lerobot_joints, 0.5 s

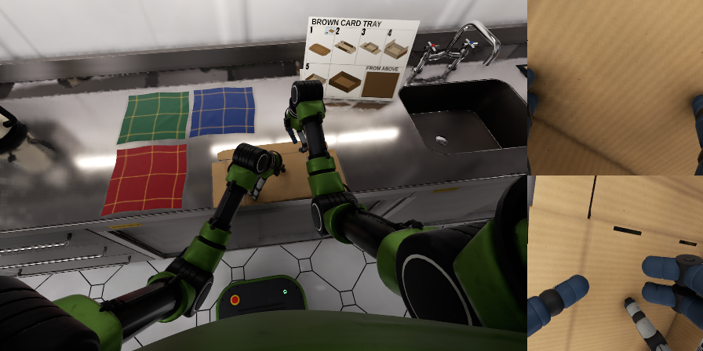R joints -1 25 86 6 -95 163, 588 -216 57, -36 -12 -92, -87 -31 38, 40, tips 0 -29 129, 12 28 131, -12 28 130. L joints -34 10 99 14 -72 159, 483 -84 16, -1 0 -100, 57 -82 -1, 126, tips 0 77 145, 12 -74 147, -12 -74 147. Torso joints 685. Base. Camera 99 -10 773, 48 -7 -88, -15 -99 0
{"right_j1.pos": -1.2, "right_j2.pos": 24.9, "right_j3.pos": 86.4, "right_j4.pos": 5.7, "right_j5.pos": -94.5, "right_j6.pos": 162.8, "right_grip.pos": 32, "right_thumb_x.pos": 0.0, "right_thumb_y.pos": -28.8, "right_thumb_z.pos": 129.2, "right_index_x.pos": 11.5, "right_index_y.pos": 28.3, "right_index_z.pos": 130.6, "right_middle_x.pos": -11.5, "right_middle_y.pos": 27.9, "right_middle_z.pos": 130.3, "left_j1.pos": -34.4, "left_j2.pos": 10.0, "left_j3.pos": 99.1, "left_j4.pos": 14.0, "left_j5.pos": -71.8, "left_j6.pos": 159.3, "left_grip.pos": 100, "left_thumb_x.pos": 0.0, "left_thumb_y.pos": 76.6, "left_thumb_z.pos": 144.7, "left_index_x.pos": 11.5, "left_index_y.pos": -74.0, "left_index_z.pos": 146.5, "left_middle_x.pos": -11.5, "left_middle_y.pos": -74.2, "left_middle_z.pos": 146.6, "t1.pos": 685.4, "forward.pos": 0.0, "left.pos": 0.0, "turn_left.pos": 0.0}

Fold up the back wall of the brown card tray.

{"right_j1.pos": -1.4, "right_j2.pos": 26.6, "right_j3.pos": 79.2, "right_j4.pos": 4.8, "right_j5.pos": -91.8, "right_j6.pos": 162.2, "right_grip.pos": 31, "right_thumb_x.pos": 0.0, "right_thumb_y.pos": -29.0, "right_thumb_z.pos": 129.3, "right_index_x.pos": 11.5, "right_index_y.pos": 28.0, "right_index_z.pos": 130.5, "right_middle_x.pos": -11.5, "right_middle_y.pos": 28.4, "right_middle_z.pos": 130.0, "left_j1.pos": -36.5, "left_j2.pos": 6.1, "left_j3.pos": 102.8, "left_j4.pos": 12.8, "left_j5.pos": -71.4, "left_j6.pos": 161.5, "left_grip.pos": 94, "left_thumb_x.pos": 0.0, "left_thumb_y.pos": 71.4, "left_thumb_z.pos": 146.9, "left_index_x.pos": 11.5, "left_index_y.pos": -73.3, "left_index_z.pos": 146.4, "left_middle_x.pos": -11.5, "left_middle_y.pos": -73.8, "left_middle_z.pos": 146.4, "t1.pos": 685.0, "forward.pos": 0.0, "left.pos": 0.0, "turn_left.pos": 0.0}
